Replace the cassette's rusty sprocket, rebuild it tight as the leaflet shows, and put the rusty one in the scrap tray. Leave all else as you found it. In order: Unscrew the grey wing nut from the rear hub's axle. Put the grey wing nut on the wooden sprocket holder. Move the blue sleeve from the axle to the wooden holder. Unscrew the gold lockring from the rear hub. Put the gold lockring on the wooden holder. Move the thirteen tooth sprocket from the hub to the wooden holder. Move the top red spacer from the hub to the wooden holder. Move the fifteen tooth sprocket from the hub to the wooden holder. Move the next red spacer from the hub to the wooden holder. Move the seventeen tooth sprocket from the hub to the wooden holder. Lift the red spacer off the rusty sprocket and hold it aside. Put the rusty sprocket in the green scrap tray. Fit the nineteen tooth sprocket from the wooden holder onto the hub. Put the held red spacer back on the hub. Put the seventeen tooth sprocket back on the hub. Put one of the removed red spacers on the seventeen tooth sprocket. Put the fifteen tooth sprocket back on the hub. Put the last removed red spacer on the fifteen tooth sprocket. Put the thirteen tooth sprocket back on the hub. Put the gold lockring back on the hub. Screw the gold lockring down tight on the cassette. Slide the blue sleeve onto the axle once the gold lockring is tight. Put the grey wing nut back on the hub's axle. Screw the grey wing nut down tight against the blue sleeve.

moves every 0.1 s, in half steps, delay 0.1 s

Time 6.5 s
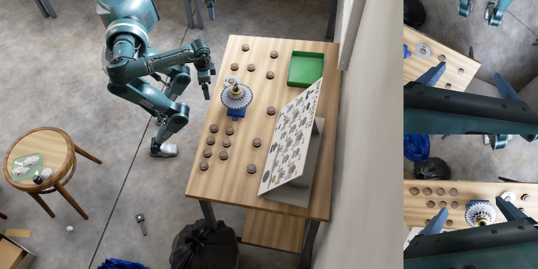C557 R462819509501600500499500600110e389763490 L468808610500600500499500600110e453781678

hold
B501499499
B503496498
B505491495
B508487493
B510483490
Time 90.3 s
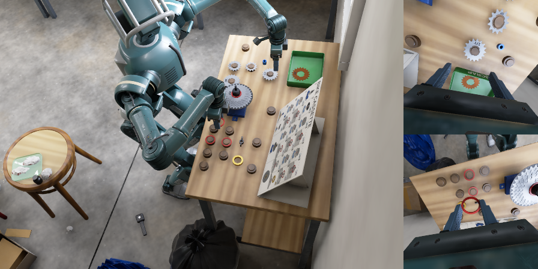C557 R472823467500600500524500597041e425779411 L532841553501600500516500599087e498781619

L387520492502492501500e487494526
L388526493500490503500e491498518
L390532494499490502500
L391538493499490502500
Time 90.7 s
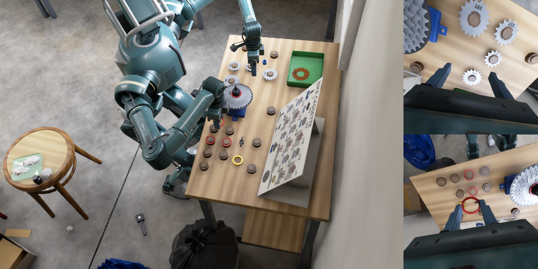C557 R472823467500600500524500597041e425779411 L508845552501600500509500600087e495780625

L398544493500492503500
L414550496
L434552496
L461544497
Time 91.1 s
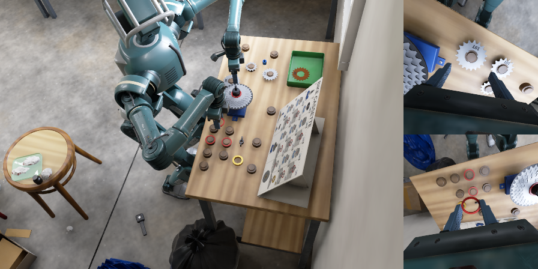C557 R472823467500600500524500597041e425779411 L487855551500600500504500600087e496784625

L486534499
L497518500
L500506500
hold
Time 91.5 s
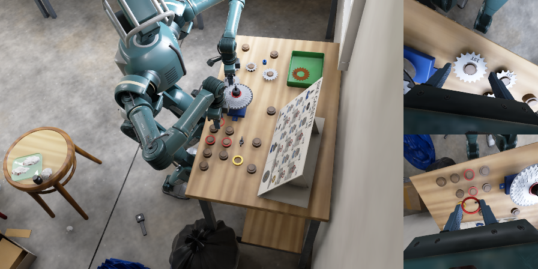C557 R472823467500600500524500597041e425779411 L484861551500600500504500600087e498787623

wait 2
L498508499
L500514497500498500500e503500492
L500514497
L500510500
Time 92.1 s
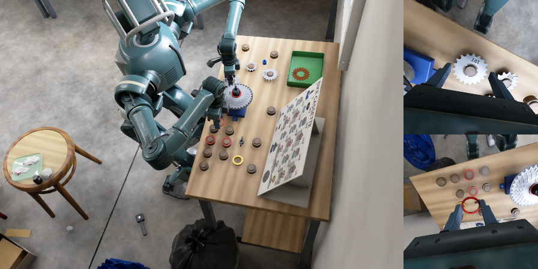C557 R472823467500600500524500597041e425779411 L484862551500600500504500600087e498788622

L499508502
L500504500500500500486
hold
hold
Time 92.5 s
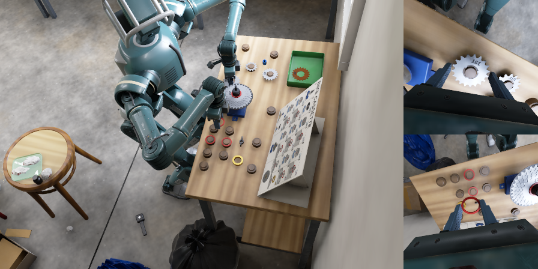C557 R472823467500600500524500597041e425779411 L484864551500600500504500600084e498788622

hold
L500496500
L500472500
L500444497500500500490
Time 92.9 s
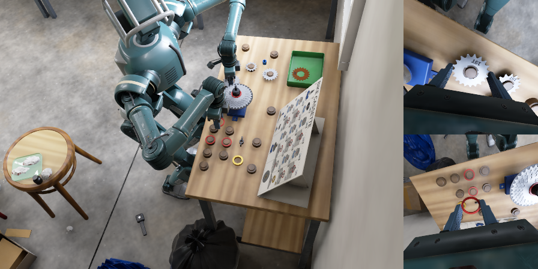C557 R472823467500600500524500597041e425779411 L484864551500600500504500600079e498788622

L501418486
L504400472
L505396455e502442466
L507402439e505442445
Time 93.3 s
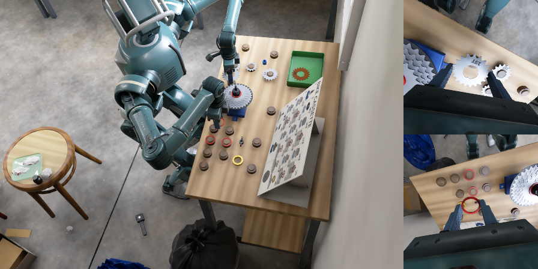C557 R472823467500600500524500597041e425779411 L484847548500600500504500600079e497780621

L510410426e507448434
L513420419e506456425
L514436414e505466420
L513452413497500500500e502476420
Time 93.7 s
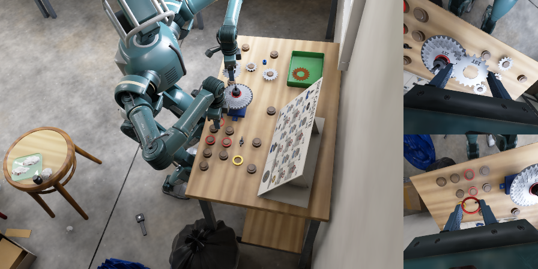C557 R472823467500600500524500597041e425779411 L487827532500600501503499600079e498769606

L511484425
L511514445
L508542468
L503558487
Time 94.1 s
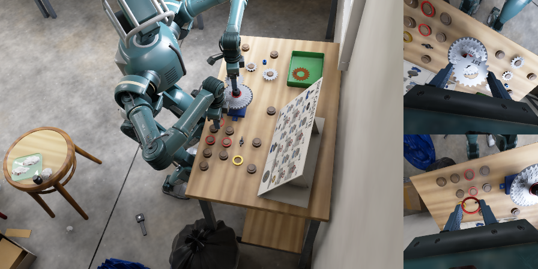C557 R472823467500600500524500597041e425779411 L489823516500600500503500600079e499767591

L501554496
L500538500
L500518500
hold
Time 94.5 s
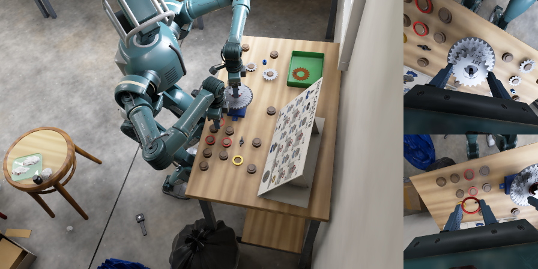C557 R472823467500600500524500597041e425779411 L489834514500600500504500600079e501772589

L500500500
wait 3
L502502501
L502506501
L500510500
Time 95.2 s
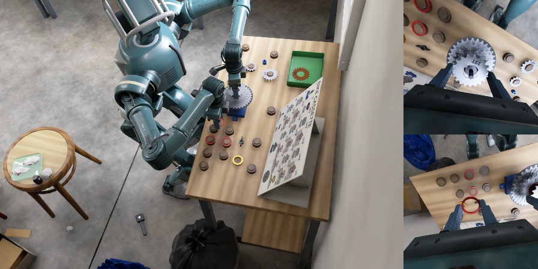C557 R472823467500600500524500597041e425779411 L489835515500600500504500600079e501772589

L500510500
L500510500501500498500
L500510500
L500510500
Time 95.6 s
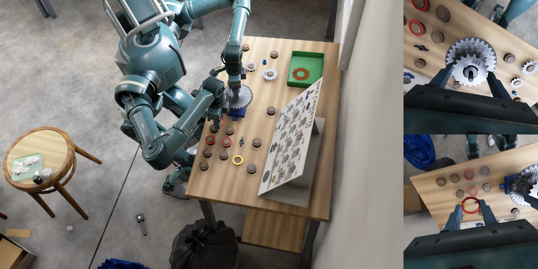C557 R472823467500600500524500597041e425779411 L489837515500600500503500600079e502773589

L500510500
L500510500
L500512500
L500510500
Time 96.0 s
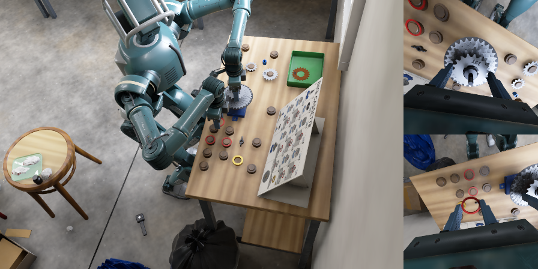C557 R472823467500600500524500597041e425779411 L489839515500600500504500600079e502774588

L500510500
L500510500
L500508500
hold
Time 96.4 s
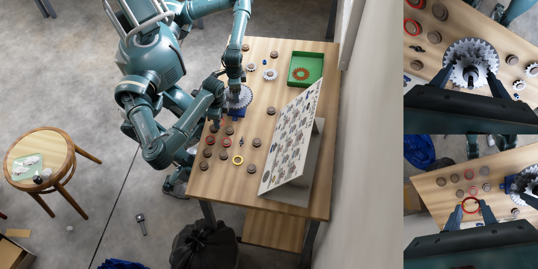C557 R472823467500600500524500597041e425779411 L489842515500600500504500600079e502775588

hold
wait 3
L500502500500500500514
L500502500500500500508
hold
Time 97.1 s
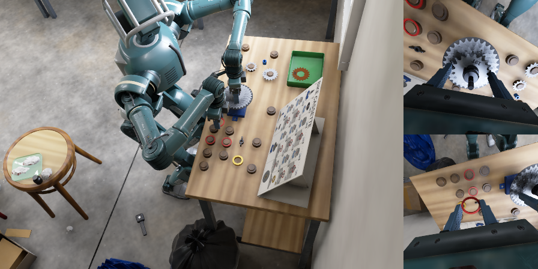C557 R472823467500600500524500597041e425779411 L489842514500600500504500600088e502776588

hold
L500500500500500500497
hold
L500486500500502500500
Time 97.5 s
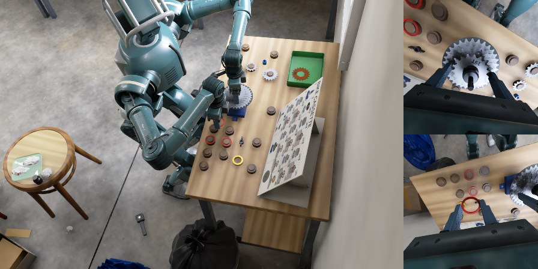C557 R472823467500600500524500597041e425779411 L489842515500600500504500600087e502776588

L500460500500506500496e493476505
R504498511 L502432501500508500500e489464507
R512492530 L503412505500508500503e487460513
R522488553 L515418517499508502495e490468523
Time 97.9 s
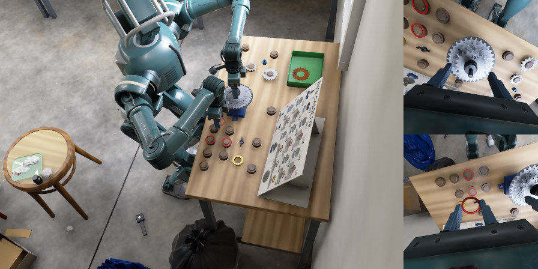C557 R473823469500600500524500597041e426779411 L490831515500600500508500600083e501771589

R530486575 L531444532499508502500
R534486589e575470557 L549480551500506500500
R535486594e575470567 L565516569501508498500
R537488595e571474572 L572542577500508500500
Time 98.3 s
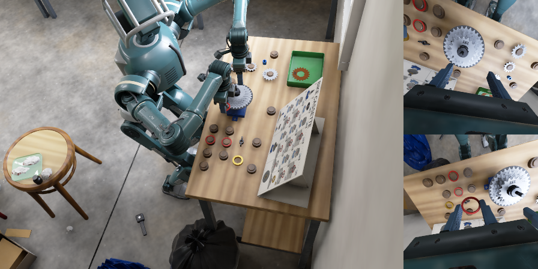C557 R480820486500600500524500597041e439774420 L498822523500600500513500599078e500768597

R537494595 L572556577500508500500
R535502591 L568564572501508498500
R531510583 L566572568501508498500
R525522565 L565576567500506500500
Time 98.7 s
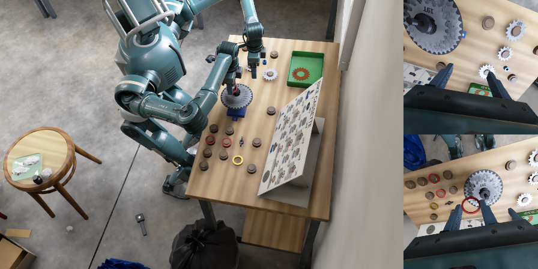C557 R488819508500600500524500597041e457770441 L515837541500600500521500598078e499779615

R516536541 L561578564500506500500e492534539
R508544519 L554578558501506498500e492532532
R503548505 L544572548
R499546502 L529562534
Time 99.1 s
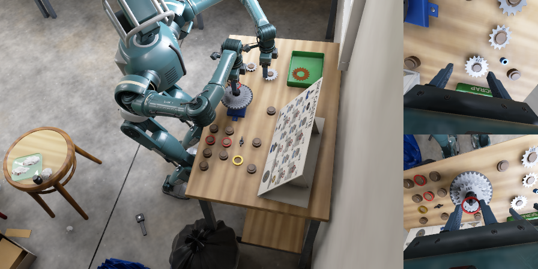C557 R491827514500600500524500597041e461772445 L526852553500600500525500597078e498785621

R499536502 L516546515
R500520500 L505526504
R498508499 L500510500
R498502499
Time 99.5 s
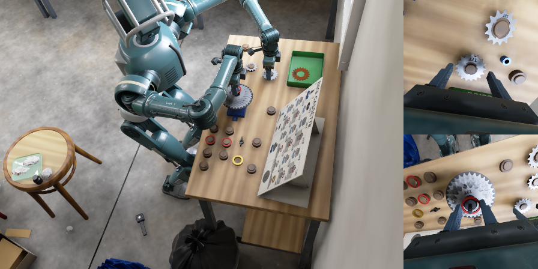C557 R491834514500600500524500597041e462776445 L529860556500600500525500597078e498790623

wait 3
R500502500 L500502500
R501504498 L500506500
R501506498 L500508500
R501506498 L501508498
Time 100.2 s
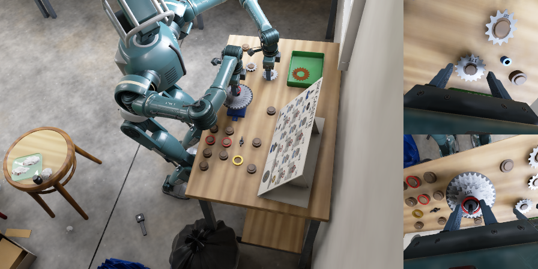C557 R491834514500600500524500597041e462776445 L529861556500600500524500597078e498791623

R500508500 L501510498
R500510500 L500510500
R500510500 L500508500
R500508500 L500508500
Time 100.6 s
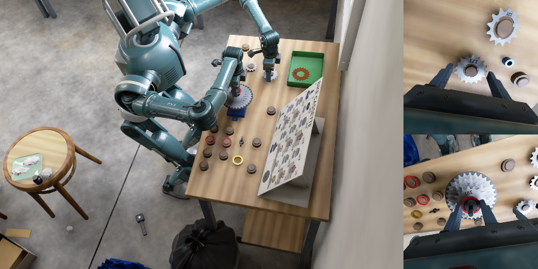C557 R491836514500600500524500597041e462777445 L529863556500600500524500597078e498792623

R500508500 L500506500
R500510500e500500500 L500504500
R500510500e500500500
R500508500
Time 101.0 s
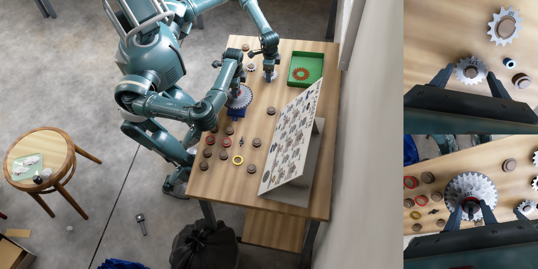C557 R491838514500600500524500597041e463778445 L529864556500600500524500597078e498792623

R500506500
R500504500
hold
R500500500
hold
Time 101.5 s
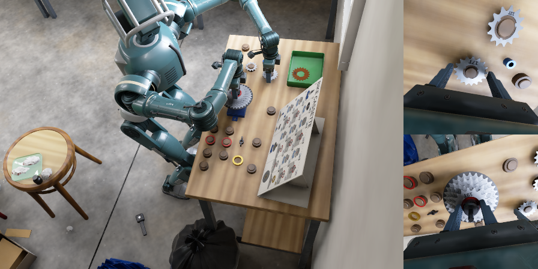C557 R491839514500600500524500597041e463778445 L529864556500600500524500597078e498792623

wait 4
R500500500500500500514 L500500500500500500486
R500500500500500500510
hold
hold
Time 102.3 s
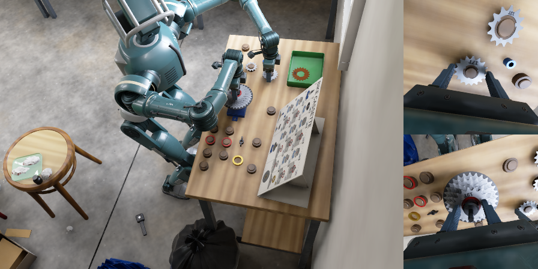C557 R491839514500600500524500597051e463778445 L529864556500600500524500597071e498792623

hold
R500484500 L497482498
R500460500 L493458492500500500490
R498438499 L479436478
R498428496 L461422459
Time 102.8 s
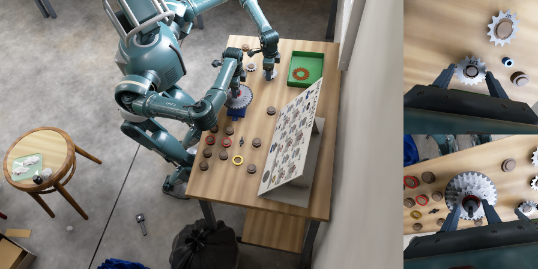C557 R491835514500600500524500597051e462777445 L528860555500600500524500597071e498790623

R491442485 L450418447
R480466471 L445420441
R465498451 L440426437
R453528434 L437430435e507456449
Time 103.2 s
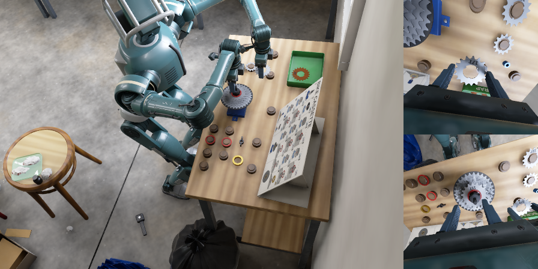C557 R488823511500600500524500597051e459771442 L518843545501600500524500597070e499783618

R446548427 L435434431e505452443
R444558425 L433438429
R446564429e439532432 L432448428
R448568431e436532439 L432460428499500502500
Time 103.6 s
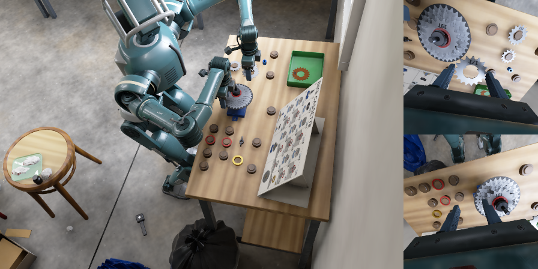C557 R476834494500600500524500597051e445779423 L502827528501600500524500597070e500771601

R451568433 L442480438
R451570436 L455504451
R458568444 L472530468
R465560451 L487550484
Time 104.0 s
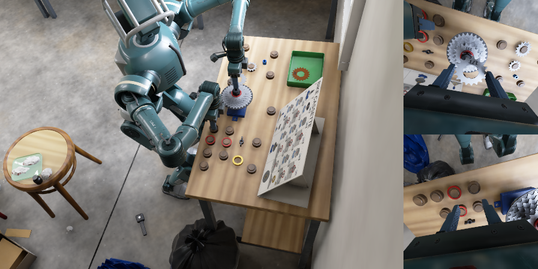C557 R466847481500600500524500597051e433785414 L491824517500600500524500597070e500769591

R476546466 L498550496
R483532479 L500538500
R492518491 L500524500
hold
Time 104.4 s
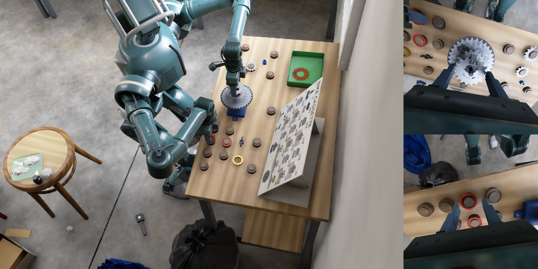C557 R460858473500600500524500597051e423792408 L489834515500600500524500597070e502774589

hold
R500500500
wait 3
R500504500 L499502502
R498508499 L499504502
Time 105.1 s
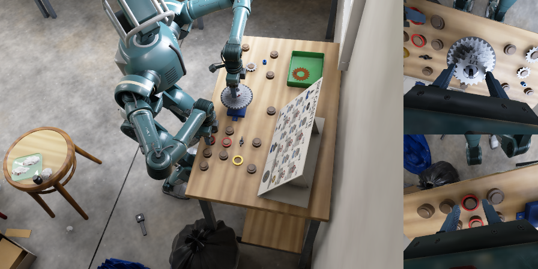C557 R460859472500600500524500597051e423792408 L489834514500600500524500597070e502774589

R498510499 L499508502
R500510500 L500510500
R500508500 L500510500
R500508500 L500510500
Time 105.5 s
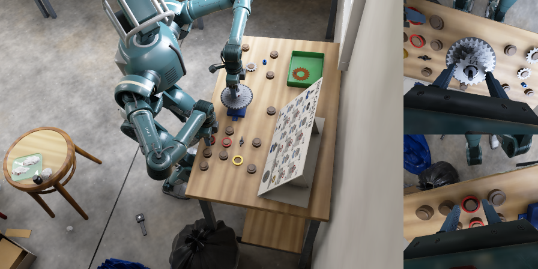C557 R460861472500600500524500597051e423793408 L489836515500600500524500597070e502775589

R500510500 L500510500
R500508500 L500510500
R500504500 L500510500
L500510500
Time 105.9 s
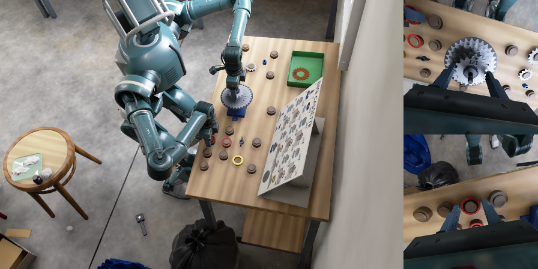C557 R460863472500600500524500597051e423794408 L489838515500600500524500597070e502776589

L500510500
L500510500
hold
hold
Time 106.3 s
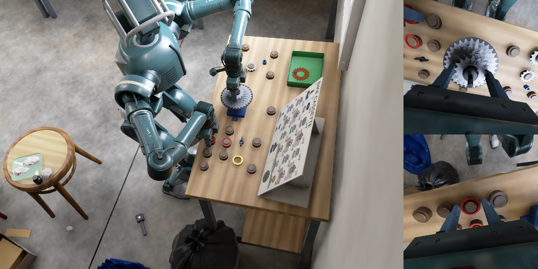C557 R460863472500600500524500597051e423794408 L489840515500600500524500597070e503777589

hold
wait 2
R500500500500500500484 L500502500500500500514
L500502500500500500508
hold
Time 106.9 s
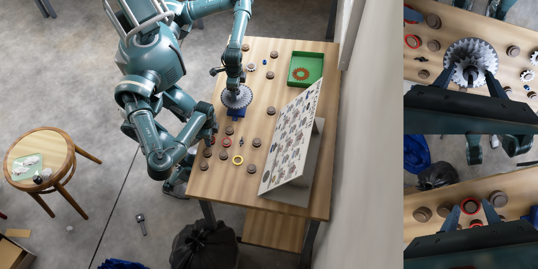C557 R460863472500600500524500597043e423794408 L489840515500600500524500597076e503777589

hold
R502494501 L502494501
R503476502 L500468500e495478503
R507454511500500500490 L500442500e491466505
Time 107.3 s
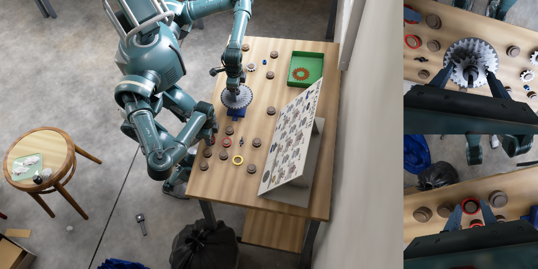C557 R460862472500600500524500597041e423794408 L489840515500600500524500597078e503777589

R519436528e532464515 L499428504e489464507
R532428543e553454527 L499432517500500500492
R540428552 L499456540
R542432559 L498486567
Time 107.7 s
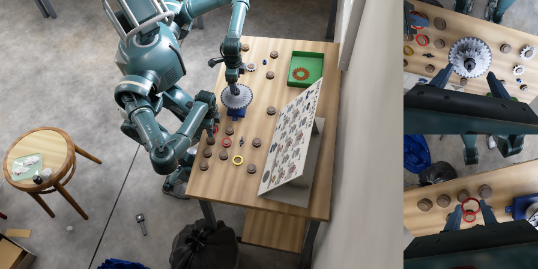C557 R464850478500600500524500597041e430786412 L489826516500600500524500597077e500769591

R547436563 L498516590
R547440566 L499538604
R549444567 L500552607e481530605
R551446568 L498558603
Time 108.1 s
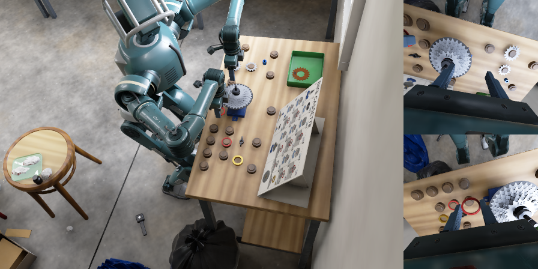C557 R474835491500600500524500597041e444778422 L489828535500600499524501597070e499772610

R552450569 L499562598
R549458567e545470569 L499568598
R544472560 L499572594
R535490549 L498570586
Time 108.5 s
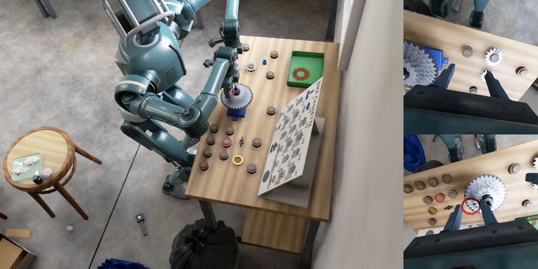C557 R485824506499600500524500597041e456772437 L489842557500600499524501597070e492781632

R524512531 L498568573503500500500
R512530517 L498560554
R505542507 L499546530
R502546501 L500530510
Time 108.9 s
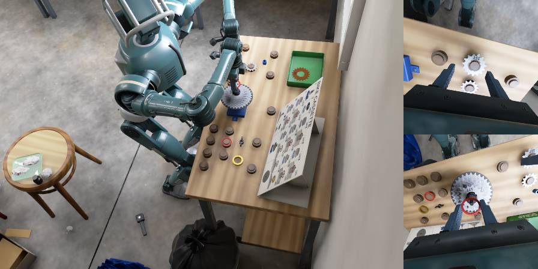C557 R490826514500600500524500597041e461772445 L488856572500600500524500597070e481791647

R500538500 L502514501
R498526499
R498512499 L500500500
R500504500
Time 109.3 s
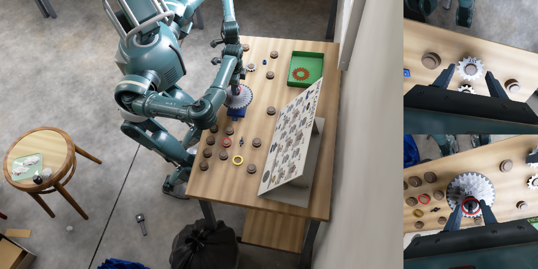C557 R490834514500600500524500597041e462776445 L488860574500600500525500597070e481792648

hold
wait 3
R501502498 L500504500
R501504498 L500508500
R501508498 L501508498
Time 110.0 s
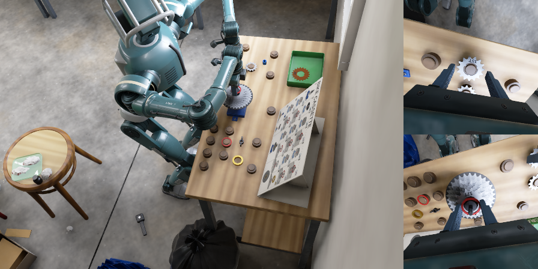C557 R490834514500600500524500597041e462777445 L488861574500600500525500597070e481792648

R500510500 L501508498
R500510500 L500508500
R500510500 L500508500
R500510500 L502508501
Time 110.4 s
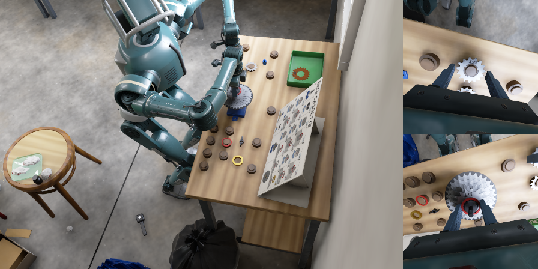C557 R491836514500600500524500597041e462778445 L488863574500600500524500597070e481793647

R500510500 L502508501
L500504500
hold
hold
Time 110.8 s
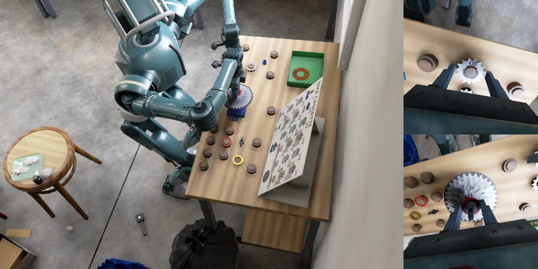C557 R490838514500600500524500597041e463778445 L488864574500600500524500597070e481794647

hold
hold
R500502500500500500515 L500500500500500500486
R500502500500500500510
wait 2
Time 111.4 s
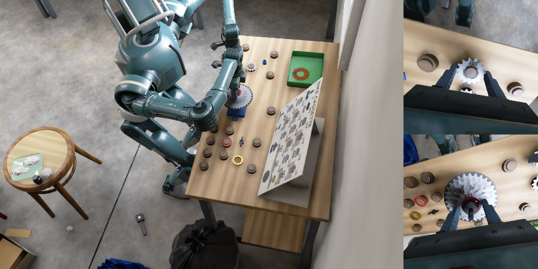C557 R490838514500600500524500597051e463778445 L488864574500600500524500597063e481794647

R500494500 L500492500
R502468501 L501468496e500482500
R501440498 L500442484500500500490e509470489
R497424490 L500420462e525460471
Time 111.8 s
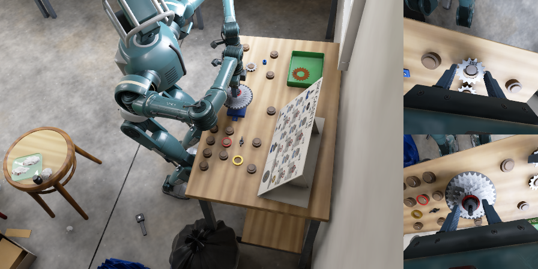C557 R491831514500600500524500597051e462775445 L488857572500600500524500597063e482790646

R493428479e478462485 L500410442
R488458457 L500412426
R483494438 L500420413
R477534420 L501428406
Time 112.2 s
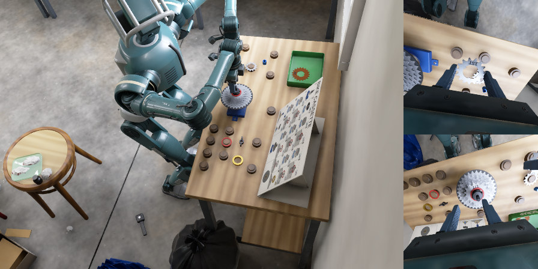C557 R489821508500600500524500597051e458770441 L489841560500600500524500597062e489782637

R474562410 L502434404
R473576412 L501440402497502500500e527456404
R473584415 L500446398
R475586419e441542443 L501458396
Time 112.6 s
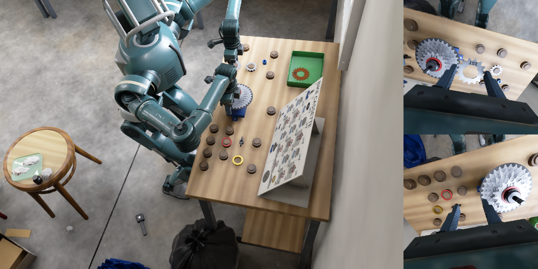C557 R483835489500600500524500597051e447778425 L489827538500600500525500597062e497772616

R477586423 L502474397
R479578433 L503498413
R484566444 L501522437
R488548460 L503544467
